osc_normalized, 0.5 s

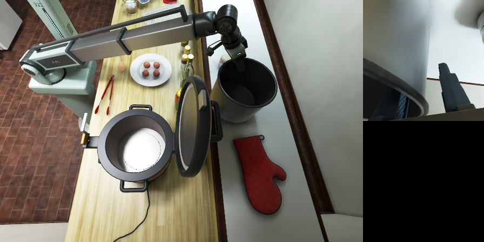R 275 1054 148, 5 52 -85, -96 -21 -19, 42. Camera 765 759 680, -39 8 -92, 2 100 8

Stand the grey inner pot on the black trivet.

[-0.005, -0.058, 0.185, 0.000, 0.000, 0.000, -0.74]
